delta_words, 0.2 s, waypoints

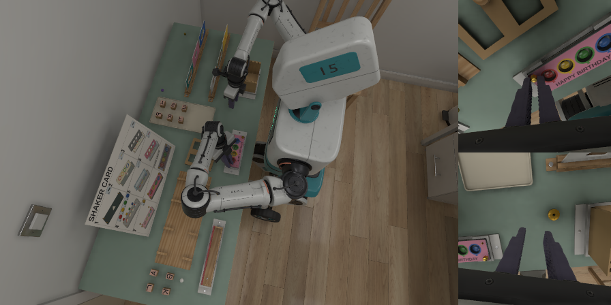R 56 1089 634, 0 100 0, 43 0 90, 32. L 38 1153 356, 26 94 -22, 65 0 76, 11. Base. Camera 1191, 3 94 33, 100 -3 0

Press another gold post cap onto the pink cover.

R left 1 tipaway 0 L down 1 tipaway 0 close 11 B500500500
